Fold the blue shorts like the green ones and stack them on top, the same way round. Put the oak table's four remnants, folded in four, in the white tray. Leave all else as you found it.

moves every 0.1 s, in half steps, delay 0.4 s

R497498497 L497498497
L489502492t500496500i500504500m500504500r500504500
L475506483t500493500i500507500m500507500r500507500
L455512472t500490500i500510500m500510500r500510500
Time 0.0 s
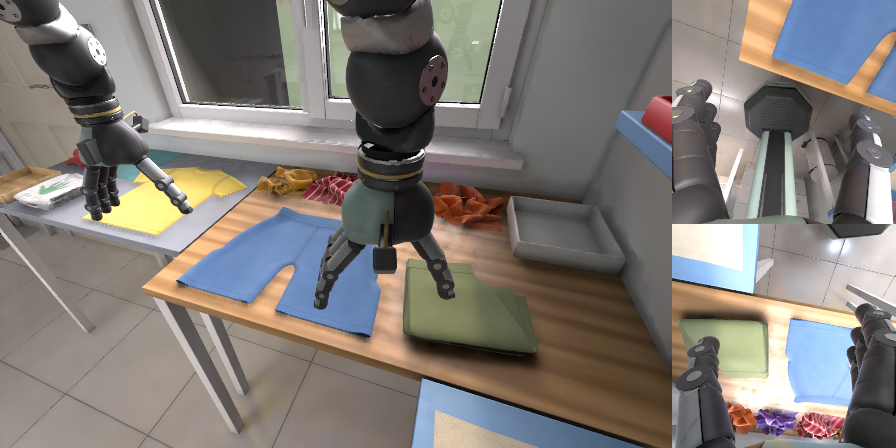C535 R509568316499600499401499510126t500425645i523574647m500574647r477574647e532466251 L412564367500600499599500490126t500576645i523426647m500426647r477426647e348470332

L438518463t500489500i500510500m500510500r500510500
L428522456t500491500i500510500m500510500r500510500
L426522455t500493500i500510500m500510500r500510500
L429520455t500494500i500511500m500511500r500511500
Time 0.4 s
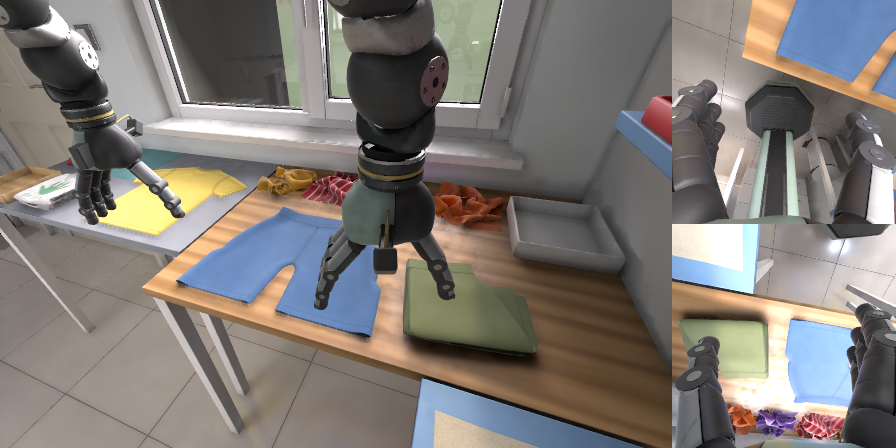C535 R509568316499600499401499510126t500425645i523574647m500574647r477574647e532466251 L409565364500600499599500490121t500570645i523432647m500432647r477432647e346470332

L429520455500500500500t500494500i500511500m500511500r500511500
L429522455t500493500i500511500m500511500r500511500
R499498499 L428522456t500492499i500511500m500511500r500511500
L426522455t500491499i500505500m500505500r500505500e436508482
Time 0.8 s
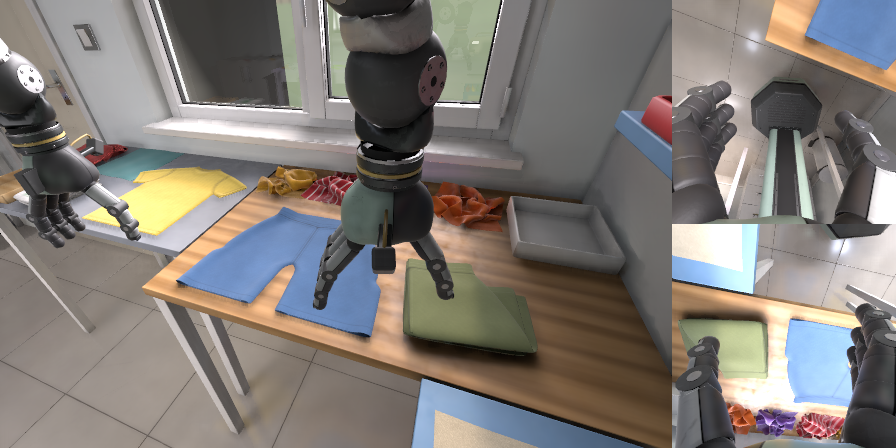C535 R509568316499600499401499510126t500425645i523574647m500574647r477574647e532466251 L393570355500600500599500490098t500560646i523445647m500445647r477445647e329471332

L428522456t500491500i500505500m500505500r500505500e439508479
L426522455t500490500i500504500m500504500r500504500e436512476
L429522455t500495500i500500499m500500499r500500499
L428522456t500493499i500505499m500505499r500505499
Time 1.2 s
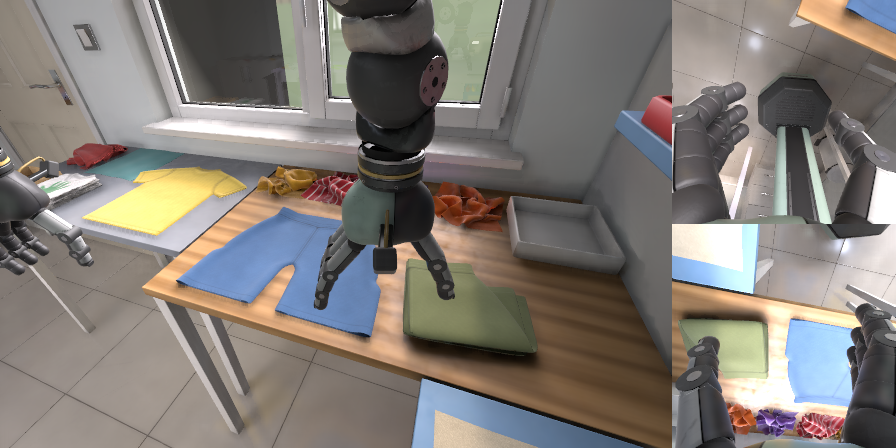C535 R509568316499600499401499511126t500425645i523574647m500574647r477574647e532466251 L378575346500600500599500490077t500553645i523458647m500458647r477458647e314474330

L428522456t500500499i500502500m500502500r500502500
L428522456t500497500
L428522456t500494500i500502500m500502500r500502500
L438518461t500484498i500507499m500507499r500507499
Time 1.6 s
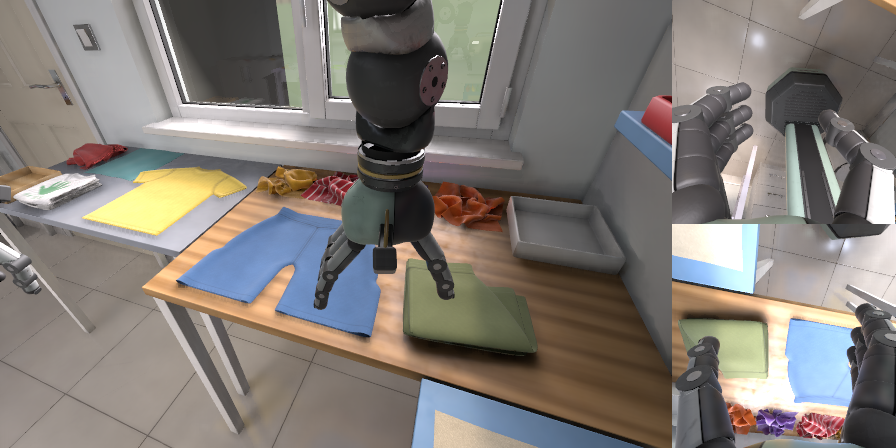C535 R509568316499600499401499510126t500425645i523574647m500574647r477574647e532466251 L363580336500600500599500490066t500544645i523461646m500461646r477461646e299476324

L452514469t500499500i500499500m500499500r500499500
L472508480t500502500e479506479
hold
hold
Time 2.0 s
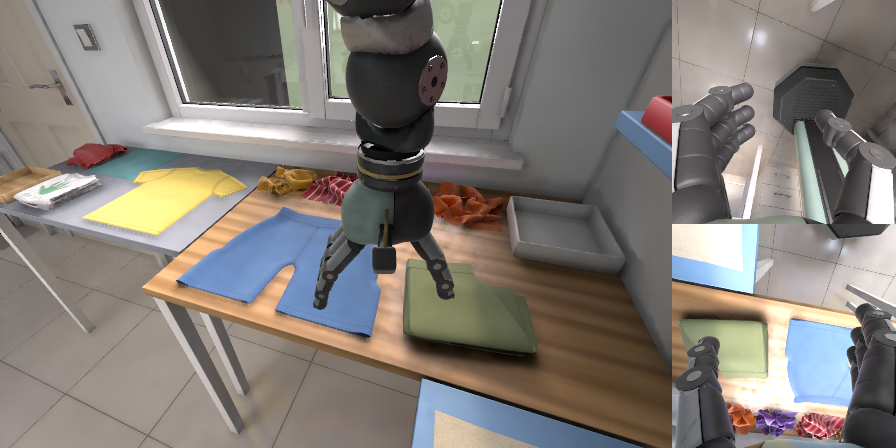C535 R509568316499600499401499510126t500425645i523574647m500574647r477574647e532466251 L346586326501600500599499490055t500537645i523465646m500465646r477465646e280483313

hold
L499500499
hold
hold
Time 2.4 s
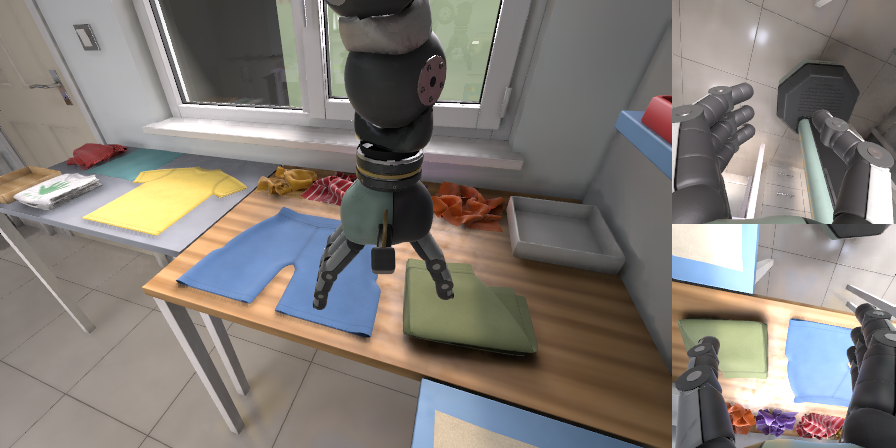C535 R509568316499600499401499510126t500425645i523574647m500574647r477574647e532466251 L343587324500600500599500490058t500538645i523463646m500463646r477463646e277484310

L497498497
hold
hold
hold
L499500499
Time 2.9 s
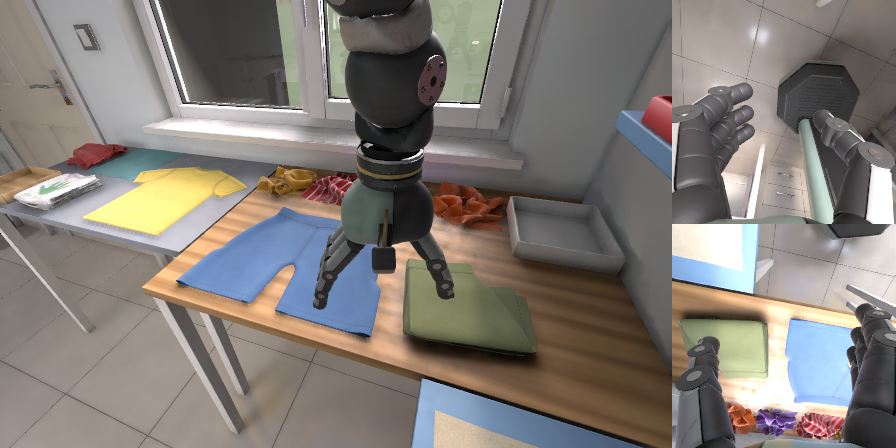C535 R509568316499600499401499510126t500425645i523574647m500574647r477574647e532466251 L342587324500600500599500490059t500539644i523462646m500462646r477462646e277484310

R500498497501502501500
R503500497501504501500
R504500499503506503500
R506502500504508504500
R508504500506510506500
R508506500507512507500
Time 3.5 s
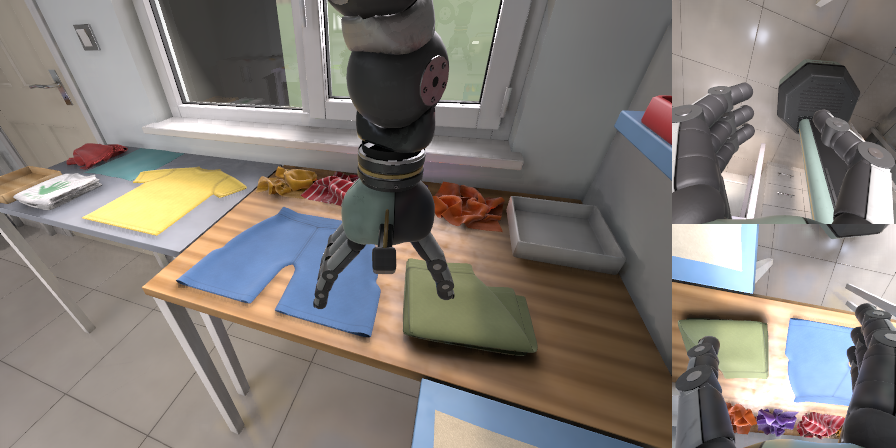C535 R509568316499600500401499511126t500425645i523574647m500574647r477574647e532467251 L342587324500600499599500490059t500539644i523462646m500462646r477462646e277484310

R508506500506514508500
R507510501507516510500
R503514503509516511500
R500516506507516513500
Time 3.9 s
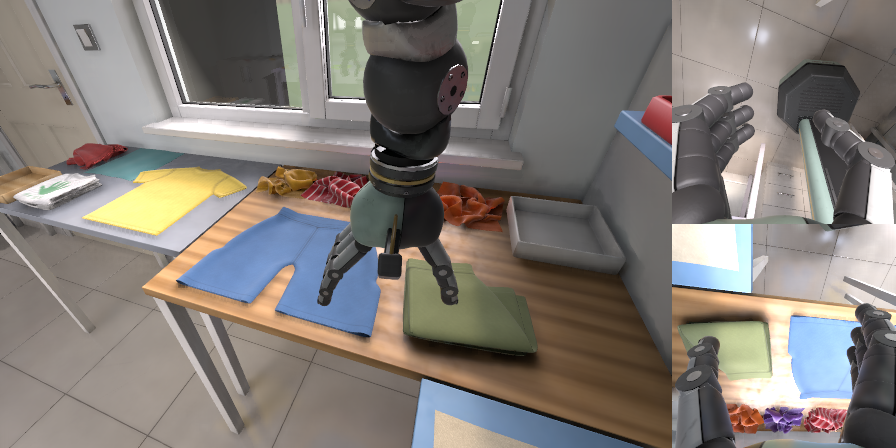C535 R511569317495600503402495518126t500425645i523574647m500574647r477574647e534470248 L342587324500600499599500490059t500539644i523462646m500462646r477462646e277484310

R497518508507518516500
R490522513509518517500e518560482
R482526516507518518500e518570490
R475526520507516518500e516574496
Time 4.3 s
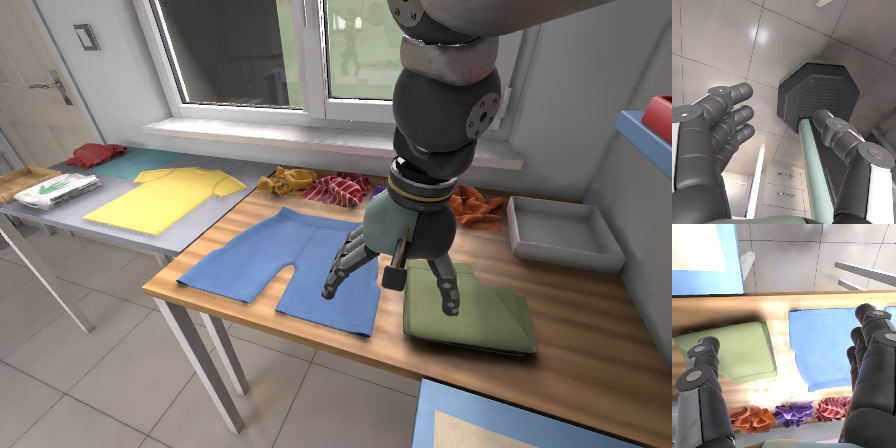C535 R512572318488599510405486529126t500425645i523574647m500574647r477574647e538478242 L342587324500600500599500490059t500539644i523462646m500462646r477462646e277484310

R466528526507514521500e513578501
R458528531507510521500e511578508
R445528538506508523500
R431526544506506523500e504590535
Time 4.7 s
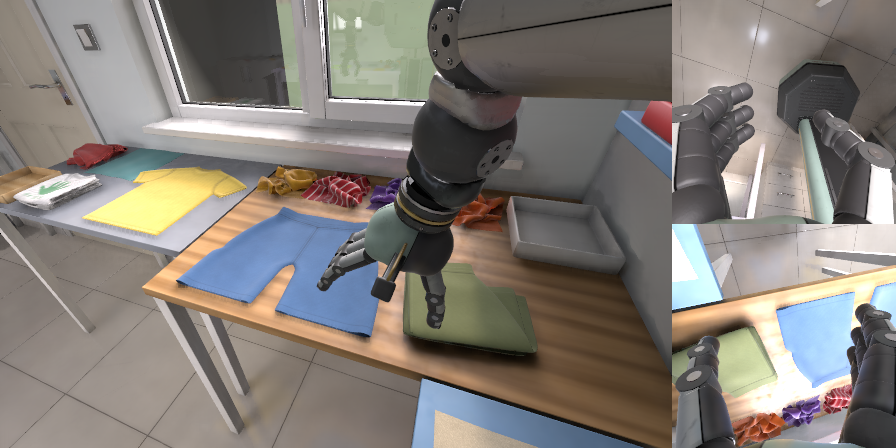C535 R509577322477596517413472540126t500425645i523574647m500574647r477574647e542490238 L342587324500600500599500490059t500539644i523462646m500462646r477462646e277484310

R507502496500500500500 L506496497
L506492497
hold
hold
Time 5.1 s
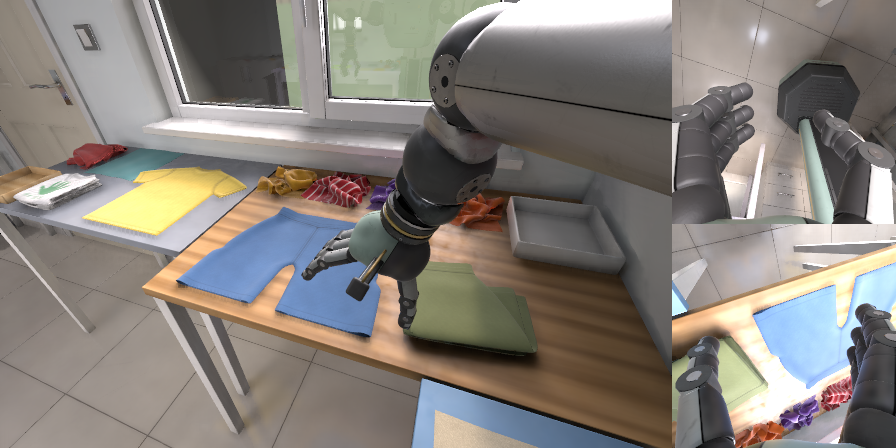C535 R503580327469592522419462544126t500425645i523574647m500574647r477574647e543502239 L341587324500600499599500490059t500539644i523462646m500462646r477462646e277484310

hold
R504500496500500500500
Re500494503
hold
Re500484500
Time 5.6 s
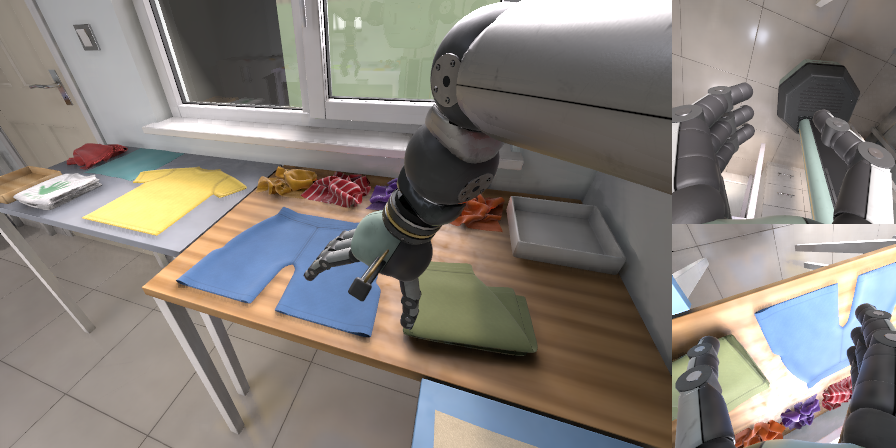C535 R504580327469593522419463545126t500425645i523574647m500574647r477574647e543502239 L342587324500600499599500490059t500539644i523462646m500462646r477462646e277484310

hold
hold
hold
hold
